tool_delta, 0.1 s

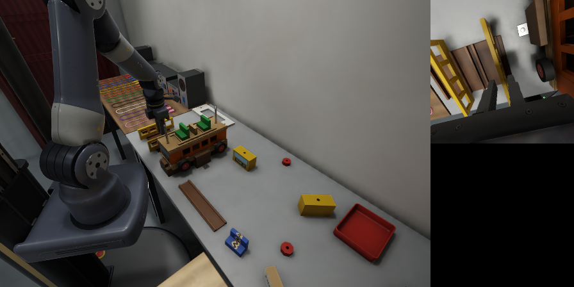R -238 505 741, 0 100 0, 60 0 -80, 22. Base. Camera 594, -1 62 79, 100 2 0

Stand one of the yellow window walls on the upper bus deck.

R499499521 B500500500
